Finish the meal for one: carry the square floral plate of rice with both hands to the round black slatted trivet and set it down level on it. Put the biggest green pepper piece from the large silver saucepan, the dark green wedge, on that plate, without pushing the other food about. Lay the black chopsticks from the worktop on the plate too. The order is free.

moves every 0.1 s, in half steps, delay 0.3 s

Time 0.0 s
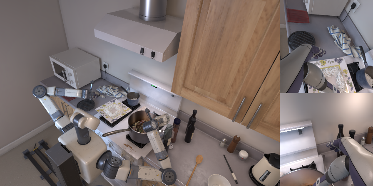C538 R543746496498567574594475525096t515488623i521606624m504606625r487607622l472604602e550773397 L420749558569560540567468433096t515512623i521394624m504394625r487393622l472396602e323709512

hold
R500496500 L500496500
R500484500e500484500 L500484500e500484500
R500468500e500468500 L500468500e500466500
R500452500e500454500 L500452500e500452500
R498442499e500446504 L500442500e501448498
R500442500e502446505 L500442500e499448497
R500446500e501448503 L500446500e499450497
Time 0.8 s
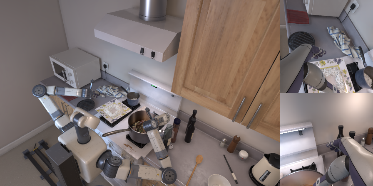C538 R543743496498567574594475525096t515488623i521606624m504606625r487607622l472604602e550771397 L420746558569560540567468433096t515512623i521394624m504394625r487393622l472396602e323707512

R500454500e500454500 L500454500e500454500
R500454500e500454500 L500454500e500454500
R500456500e500454500 L500456500e500454500
R500456500e500456500 L500456500e500454500
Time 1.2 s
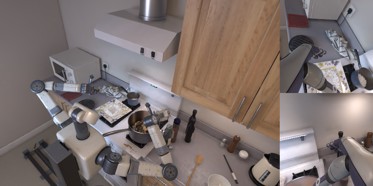C538 R543732496498567574594475525096t515488623i521606624m504606625r487607622l472604602e550760398 L420735558569560540567468433096t515512623i521394624m504394625r487393622l472396602e323697512

R500458500e499456497 L500458500e499456502
R500464500e499460493 L500464500e500458504
R500478500e499472493 L500478500e500470504
hold
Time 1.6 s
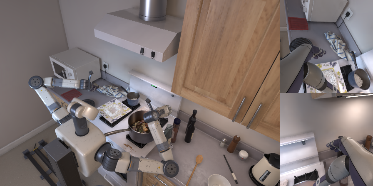C538 R543723496498567574594475525096t515488623i521606624m504606625r487607622l472604602e550752398 L420726558569560540567468433096t515512623i521394624m504394625r487393622l472396602e323688511

hold
hold
hold
hold
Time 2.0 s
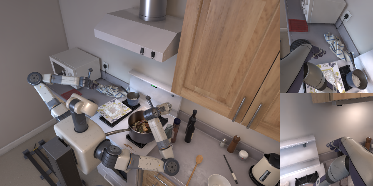C538 R543718496498567574594475525096t515488623i521606624m504606625r487607622l472604602e550746397 L420721558569560540567468433096t515512623i521394624m504394625r487393622l472396602e323682512

hold
Ri499500500m500491500r500498500
Ri497500500m500470494r500475500l501490505
Ri495500500m501448474r501445484l504460505
Ri495500500m502450454r502442458l507438483
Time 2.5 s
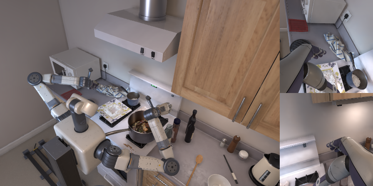C538 R543718496498567574594475525096t515488623i521606624m504606625r487607622l472604602e550746397 L420721558569560540567468433096t515512623i521394624m504394625r487393622l472396602e323682512

Rm502471458r502464448l506449456
Rr501489463l503477457
Rr501499485l500499475
Rm500500498r501500496l500501494
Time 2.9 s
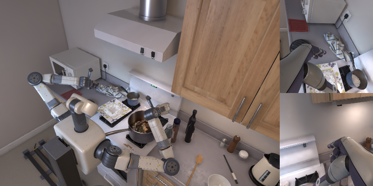C538 R543718496498567574594475525073t515488623i516605624m505547589r489544592l478548597e550746397 L420721558569560540567468433096t515512623i521394624m504394625r487393622l472396602e323682512

Rl501500498
Rr500500499l501500498
B500495500
B500487500
Rl500500499 B500477500
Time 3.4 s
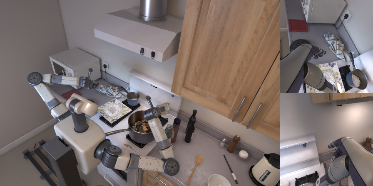C538 R543718496498567574594475525072t515488623i515605624m506544575r490540567l479538562e550746397 L420721558569560540567468433096t515512623i521394624m504394625r487393622l472396602e323682512

B500467500
B500458500
B500451500
B500445500
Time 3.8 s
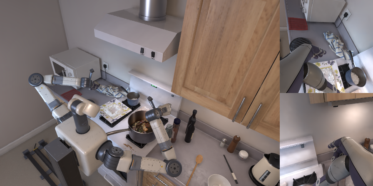C538 R548718493498567574594475525072t515488623i515605624m506544575r490540566l479539560e554746394 L424721555569560540567468433096t515512623i521394624m504394625r487393622l472396602e327682509

B500439501
B500435501
B499432500
B499429500
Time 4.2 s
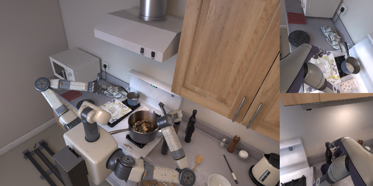C538 R565718479498567574594475525072t515488623i515605624m506544575r490540566l479539560e570746382 L442721541569560540567468433096t515512623i521394624m504394625r487393622l472396602e343682497

B500429500
B500431500
B500434500
B500437501
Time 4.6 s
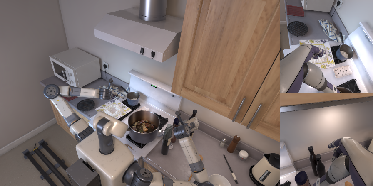C538 R588718461498567574594475525072t515488623i515605624m506544575r490540566l479539560e593746364 L465721522569560540567468433096t515512623i521394624m504394625r487393622l472396602e365682479

B500442501
B500448500
B499455500
B499463500
